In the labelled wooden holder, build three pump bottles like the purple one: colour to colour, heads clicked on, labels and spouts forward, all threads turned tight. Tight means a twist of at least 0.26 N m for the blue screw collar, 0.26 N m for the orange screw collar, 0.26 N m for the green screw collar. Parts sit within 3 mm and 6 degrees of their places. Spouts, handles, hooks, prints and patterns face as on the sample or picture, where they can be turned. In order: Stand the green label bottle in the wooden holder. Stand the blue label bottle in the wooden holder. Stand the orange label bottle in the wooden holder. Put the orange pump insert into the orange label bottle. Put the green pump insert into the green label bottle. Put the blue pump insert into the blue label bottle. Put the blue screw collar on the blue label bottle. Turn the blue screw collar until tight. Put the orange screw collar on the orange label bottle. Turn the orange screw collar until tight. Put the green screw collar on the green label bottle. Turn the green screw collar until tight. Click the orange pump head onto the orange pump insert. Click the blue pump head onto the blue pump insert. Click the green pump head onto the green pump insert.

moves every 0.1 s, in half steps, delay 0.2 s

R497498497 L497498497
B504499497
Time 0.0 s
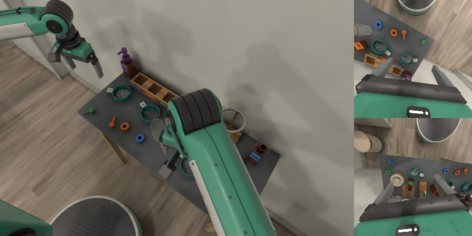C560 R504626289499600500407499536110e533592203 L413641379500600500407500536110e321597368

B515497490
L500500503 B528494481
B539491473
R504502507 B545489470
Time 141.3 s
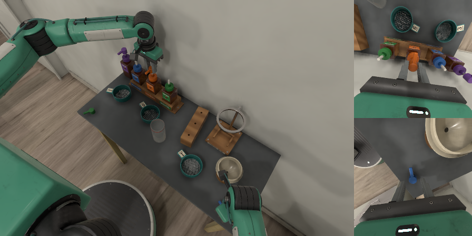C560 R541698266500600500585500552042e533620177 L469664403501600501420500560024e377616395

L497538500
hold
hold
R497518500 L497518500
R496536499499502499500 L497500500499500501516e503492500
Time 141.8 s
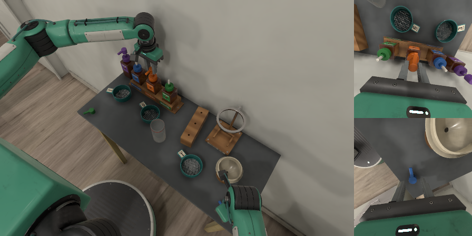C560 R541698266499600500585500552042e533621177 L469665403501600501420500560024e377616395

R496536499 L497498500
R496524499501500499469 L497488497
R494510497 L494470494
L493456496
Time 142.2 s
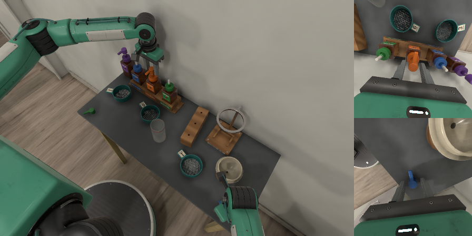C560 R541705267500600499586500551042e534621179 L470666403500600500420500560040e377615395

L483454495500502500500
L466462489500504500500
L438480478500506500500
L412500467499510501500
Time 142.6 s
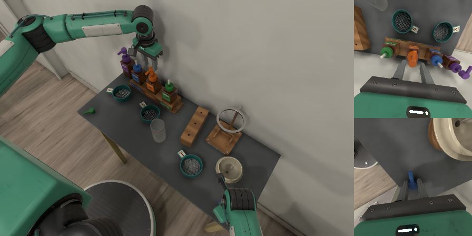C560 R541706266500600500586500552024e534620179 L466656402500600501421500561040e373611396

L396516460497512500500e404514518
L392526459499514499500e398514512
L391530460500516500500
L391534457499518501500
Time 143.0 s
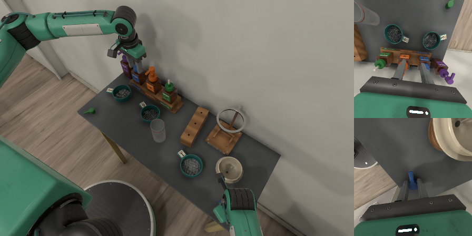C560 R541706266500600500586500552024e534619179 L448657395501600500425500567040e353613400

L391530457499518501500
L392532459499518501500
L394536460499518501500
L398542461499518501500
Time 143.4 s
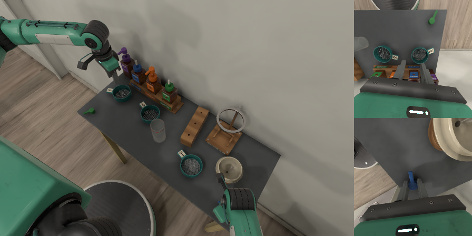C560 R541706266500600500586500552024e534620179 L425665387501600501435500576040e330618399

L409552464497516500500e413520474
L425562471497514500500e428522474
L440572478500512500500e445526477
L455580484500510500500e460528481
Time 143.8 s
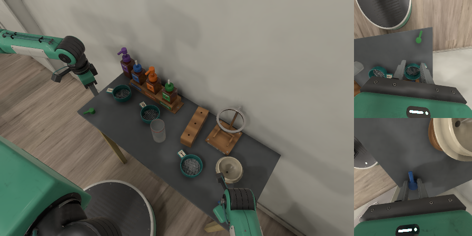C560 R541706266500600500586500552024e534619179 L404675379501600500445500583040e311622394

L472574489500508500500
L484564493500506500500
L493548496
L497532497500502500500
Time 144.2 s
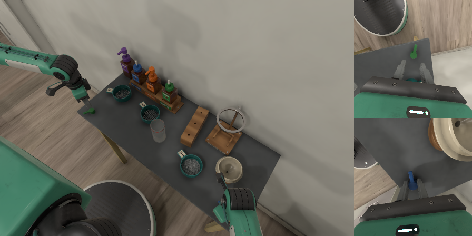C560 R541706266500600500586500552024e534620179 L395693376500600500452500587040e304628391

L499516499
L499506501
hold
hold
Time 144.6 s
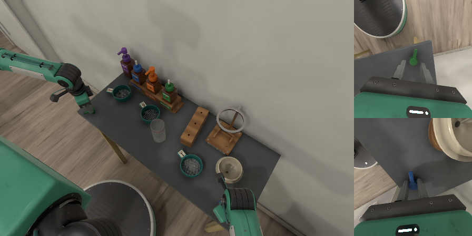C560 R541706266500600500586500552024e534620179 L395698376500600500452500588040e305631390

hold
L499498499
hold
R500500497
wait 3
R499478499
R499452501500498500500
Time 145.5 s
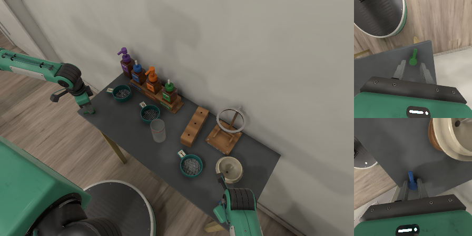C560 R541706266500600500586500552024e534620179 L395698376500600500452500588040e305631390

R493428510500494500500
R486414517500490500500
R478416531500488500500
R469426546500488500500
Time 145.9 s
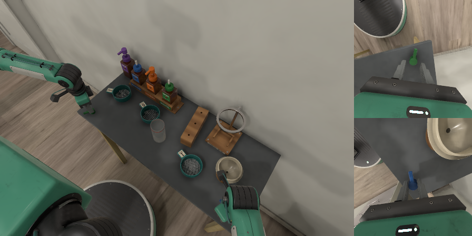C560 R540692268500600500583500555024e532620177 L395698376500600500452500588040e305631390

R460440564500484500500
R450452577500482500500
R443462590500480500500
R437472595500476500500e554458622
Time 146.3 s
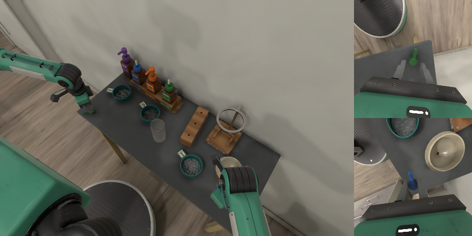C560 R532678282500600500576500565024e541617190 L395698376500600500452500588040e305631390

R436478597500476500500e547454632
R436478597501476501500e534456637
R437478598501474501500e524460636
R437478598501472501500e513464636
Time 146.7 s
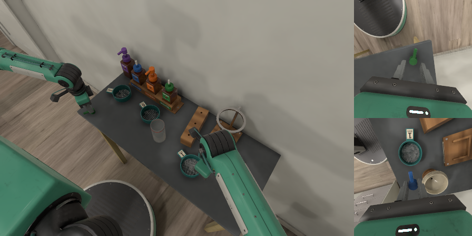C560 R520674300501600499565500576024e552607218 L395698376500600500452500588040e305630390

R436480597501472501500e501468636
R436478597500472500500e493472633
R436478597501470499500e484472627
R436480597503470500500e474478623
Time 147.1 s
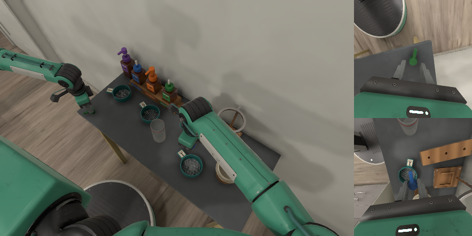C560 R507669322500600499548501588024e553600248 L395698376500600500452500588040e305631390

R439480597501472501500e467486619
R439478597501472501500e460484612
R437478595501470501500
R437478595501470499500
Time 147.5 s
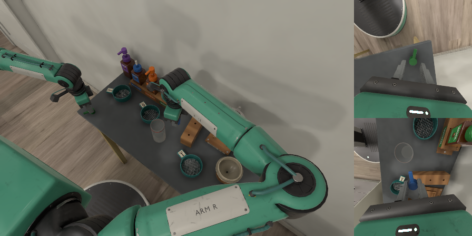C560 R494665345500600499527501596024e546595274 L395698376500600500452500588040e305630390

R439478597501472499500
R439480597501474501500
R439480597501474501500
R439478597503476500500
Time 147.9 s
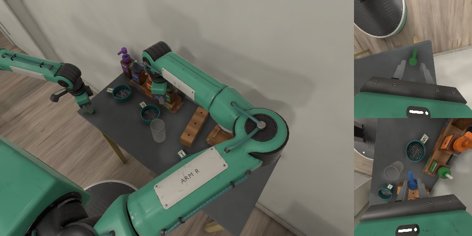C560 R479660369500600499503501600024e534594296 L395698376500600500452500588040e304631390

R439478597503478500500e420496581
R439480594501478499500
R440482595501478499500
R442486594501482501500
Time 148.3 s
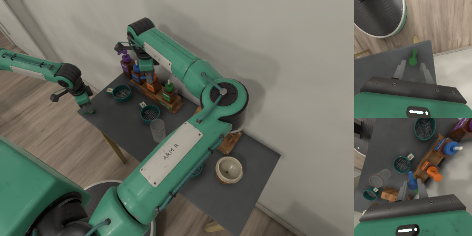C560 R467656389500600500487500599024e516593315 L395698376500600500452500588040e304631390

R447494585501484501500
R456504574503488500500
R468518553501492499500
R483526531501494499500
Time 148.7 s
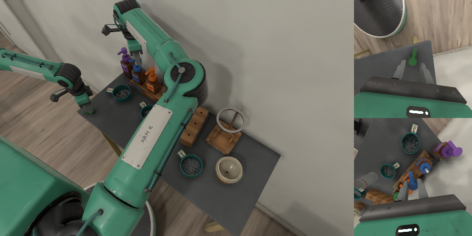C560 R454654409500600499473501596024e496597329 L395698376500600500452500588040e305631390

R496524513
R503518500
R503510497
hold
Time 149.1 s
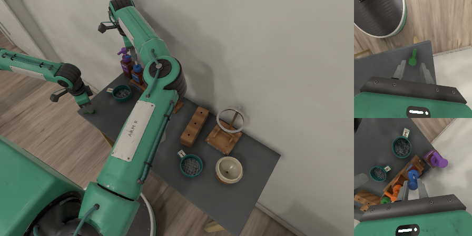C560 R451660416500600500470500595024e490601332 L395698376500600500452500588040e305631390

hold
R501498496
hold
hold
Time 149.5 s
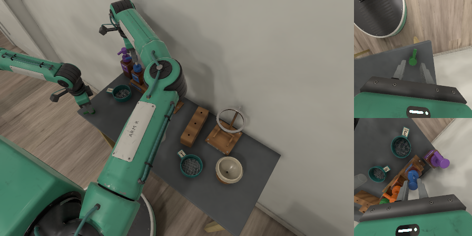C560 R451661416500600500470500595024e490601332 L395698376500600500452500588040e304631390

hold
hold
R501498496
R503498494
hold
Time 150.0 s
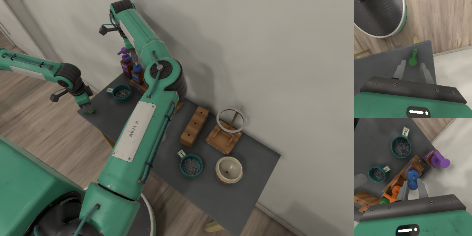C560 R451661416500600500470500595024e490601332 L395698376500600500452500588040e305631390

hold
hold
R503504497
R504510499503498500500
R504510499503490500500
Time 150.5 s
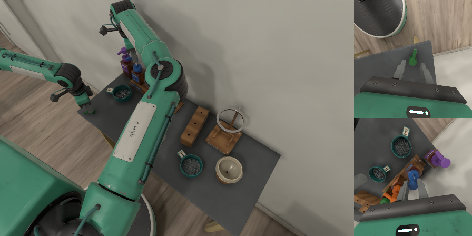C560 R451661416500600500470500595024e491601332 L395698376500600500452500588040e305631390

R503508497500482500500
R500506497500478500500
R499506499499476499500
R499508496499476499500
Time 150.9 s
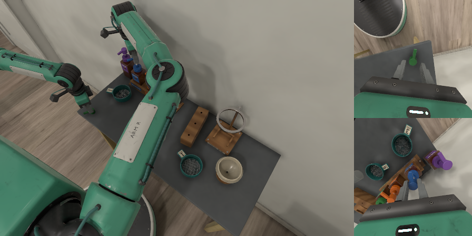C560 R451662416500600501459499591024e491602331 L395698376500600500452500588040e305631390

R499508493500476500500
R501508493499476501500
R506508494499476501500
R504508499499476501500
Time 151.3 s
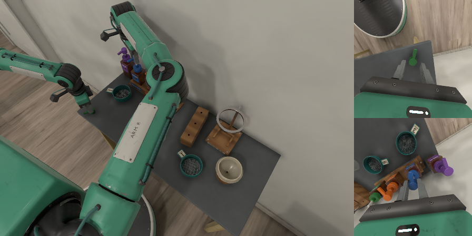C560 R452662416500600501441499581024e492603331 L395698376500600500452500588040e305631390

R501508499499476499500
R500510497499476499500
R500510497500476500500
R500512497500476500500
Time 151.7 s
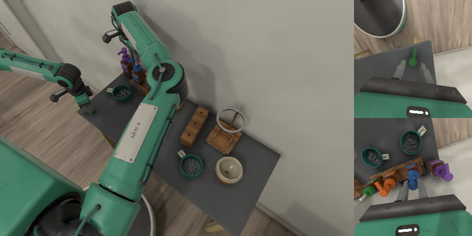C560 R452662416500600501429500571024e491603332 L395698376500600500452500588040e305631390

R501512496500478500500
R501512496500486500500
hold
hold
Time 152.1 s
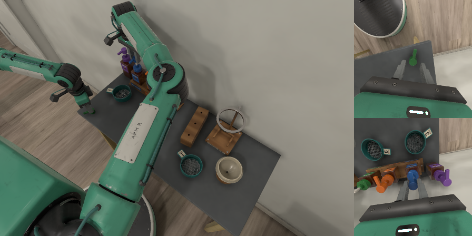C560 R452662416500600501420499560024e492603331 L395698376500600500452500588040e305631390

R501504496
R501498496500506500500
R500494497500538500500
R500492497500572500500
R499492496501578501500
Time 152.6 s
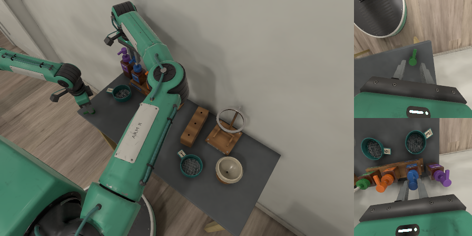C560 R452662416500600501427499569024e492603331 L395698376500600500452501588040e305631390

R500496497501566501500
R501498499500542500500
R500498497500518500500
R500498497500506500500
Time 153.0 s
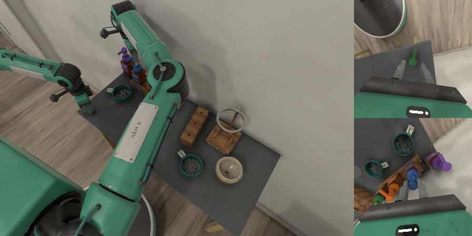C560 R452662416500600502465499594024e491602331 L395698376500600500452500588040e304631390

R501498496
hold
hold
R499500496
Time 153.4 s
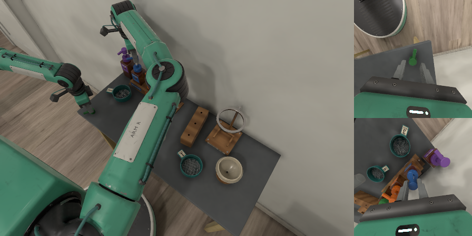C560 R451662416500600501470499595024e491602331 L395698376500600500452500588040e305631390

R497504494499498501500
R500506494499488501500
R501506496500480500500
R500504497500478500500
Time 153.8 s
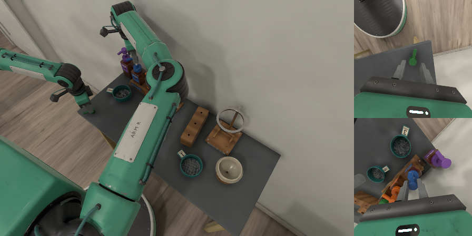C560 R451663416500600501466499594024e491603331 L395698376500600500452500588040e305631390

R497504497499476499500
R499502496500476500500e492500506
R501502493500476500500
R504502493500476500500
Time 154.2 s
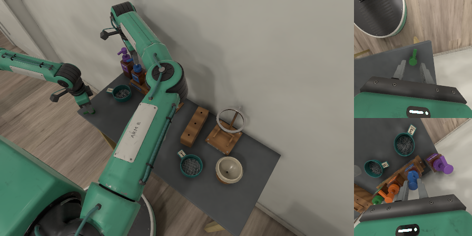C560 R451663416500600501450500587024e491603332 L395698376500600500452500588040e305630390

R506502494500476500500
R504504499500476500500
R500504500500476500500
R499504499500476500500
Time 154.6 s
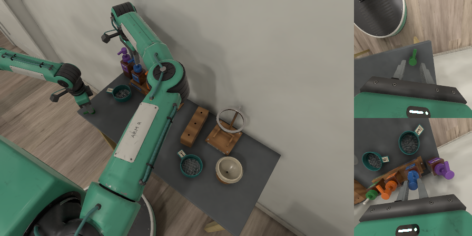C560 R451663416500600501434499575024e492603331 L395698376500600500452500588040e305630390

R497504497500478500500
R499506496500476500500
R501506496500478500500
R501506496499486501500
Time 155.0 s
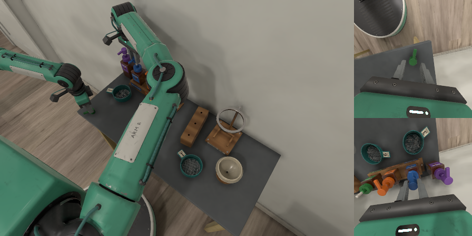C560 R451663416500600501423500564024e492603331 L395698376500600500452500588040e305630390

hold
hold
R500518497
R501528499
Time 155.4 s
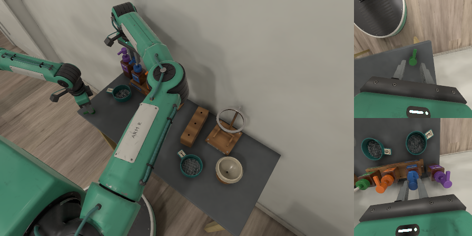C560 R451663416500600501419499559024e492603331 L395698376500600500452500588040e305630390

R501536499
R500544497
R500548497
R501552499
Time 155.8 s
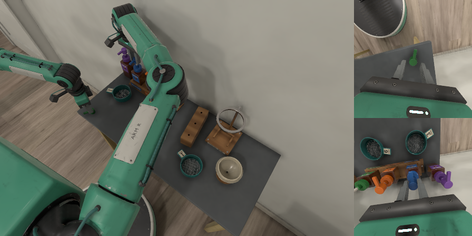C560 R451665416500600502419499559024e492604332 L395698376500600500452500588040e305630390

R500546497
R500548497
hold
hold
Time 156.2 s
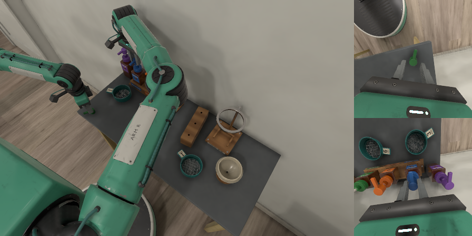C560 R451666416500600502419499559024e491605332 L395698376500600500452500588040e305630390

hold
R500522497 L500518500
R500502497497500500516 L499538501
R500498497 L500536500
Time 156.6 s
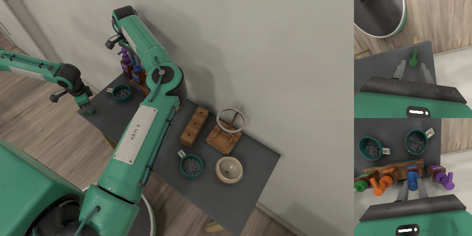C560 R451666416500600501419499559024e491605332 L395700376500600500452500588040e305631390

R499494496 L499524496501502501472
R501472493 L499512493
R501452490 L500502494500500500500
R501446479
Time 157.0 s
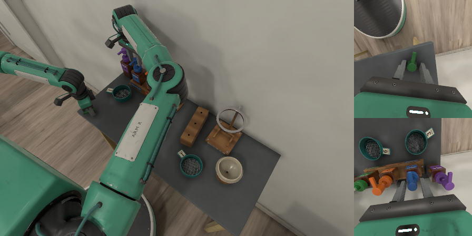C560 R451664416500600500419500559040e491604332 L395706376500600500453500588024e305634390

R502450460500500500540
R505460426500500500540
R506472397499500501540
R507482381499500501530e581472445
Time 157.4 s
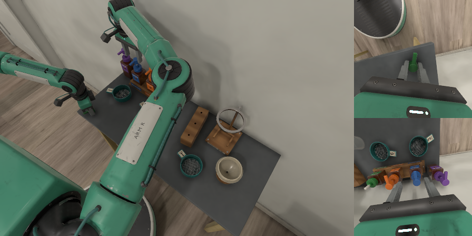C560 R452653404500600500419500559090e500597327 L395706376500600499453500588024e305634390

R507490378e574476444
R507494378e569484444
R506496380e564494446
R506494380e560494444
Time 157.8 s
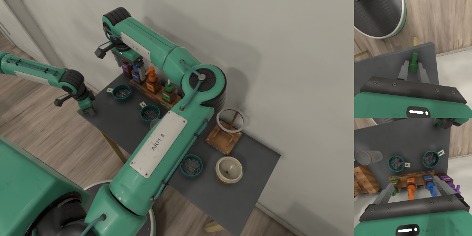C560 R453651381500600500419500559110e517591314 L395706376500600500453500588024e305634390

R506496377e555494444
R507498375e550492443
R507498378e545492443
R506504385e538494447
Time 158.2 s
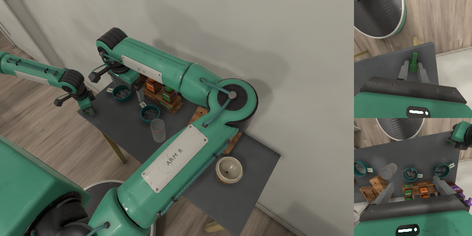C560 R454650355500600500419500559110e529589301 L395706376500600500453500588024e305634390

R505510395e533502454
R503516425
R502518458
R500514483
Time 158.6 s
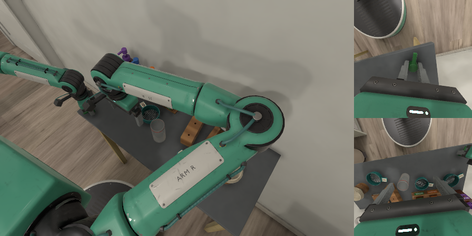C560 R455652334500600500419500559110e536589291 L395706376500600500453500588024e305634390

R499504493500500500500
R499500496
hold
hold
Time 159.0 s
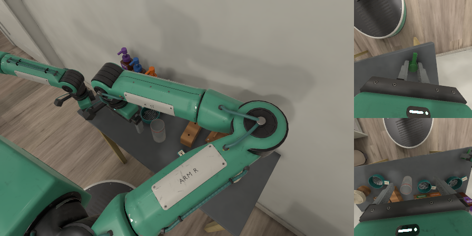C560 R455654332500600500419500559110e537590290 L395706376500600500453500588024e305634390

hold
R500500500 L501498499
L503498497
R499500499
hold
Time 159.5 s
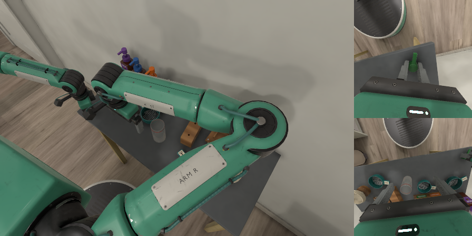C560 R455654332500600500419500559110e537590290 L395706376500600500453500588024e305634390

hold
hold
L500474497
L500446497
L501418499500502500500
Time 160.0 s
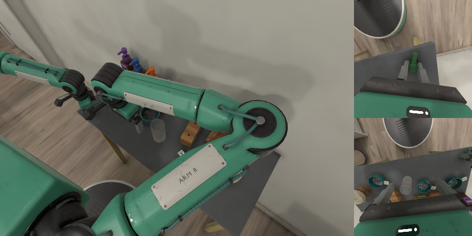C560 R454654332500600500419500559110e537590291 L395704376500600500453500588024e305633390

L503398500500504500500e499456507
L511392500500506500500e514452511
L527398501501506501500e528454520
L545414505501504501500
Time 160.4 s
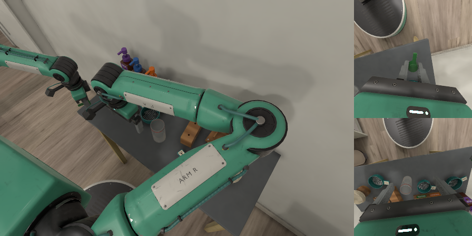C560 R454654332500600500419500559110e537590291 L397681376500600500456500590024e305624391

L562430508499506501500
L584444509499508501500
L601458512500508500500
L613470516501508499500
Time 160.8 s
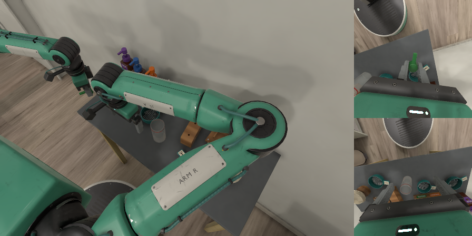C560 R454654332500600500419500559110e537590291 L413666378499600499460500592024e320618397

L619478516501508499500
L620480514501508499500e617484509
L622482516501508499500
L620482517501508499500
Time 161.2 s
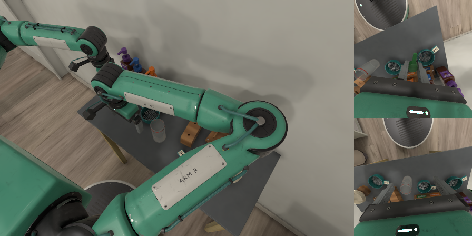C560 R455654332500600500419500559110e536590291 L435662381499600499465500594024e346615400

L620484517501508499500
L620484517503508497500
L618484517503506497500
L610488516501504499500e606488464
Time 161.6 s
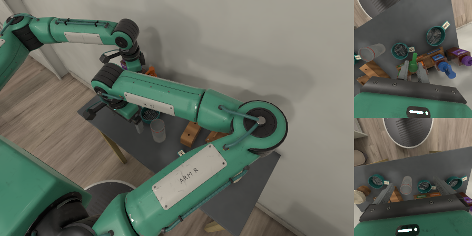C560 R455654332500600500419500559110e537590291 L462658385499600499471501596024e371612397

L601494515501504499500e599488459
L577504513
L552512509503502497500
L524516507
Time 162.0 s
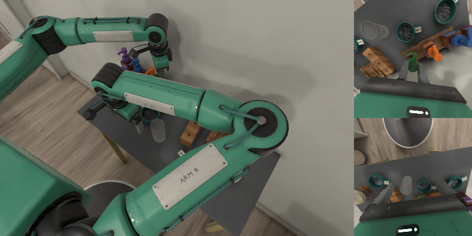C560 R455655332500600500419500559110e537590291 L484657388499600499474501597024e392610388

L506516503
L497510500500500500500
hold
hold
